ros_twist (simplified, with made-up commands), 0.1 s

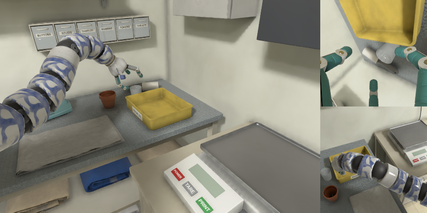R 994 -439 978, 50 -48 -72, 33 88 -35, 87, tips 0 -52 146, 45 26 146, -45 26 146. Camera -9 -560 1321, 89 -1 -45, -3 -100 -4

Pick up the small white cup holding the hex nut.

twist: {linear: {x: 0.000, y: 0.001, z: -0.035}, angular: {x: 0.00, y: 0.00, z: 0.00}}
gripper: {position: 0.088}
thumb: {thumb_x: 0.000, thumb_y: 0.000, thumb_z: 0.000}
index: {index_x: 0.000, index_y: 0.000, index_z: 0.000}
middle: {middle_x: 0.000, middle_y: 0.000, middle_z: 0.000}
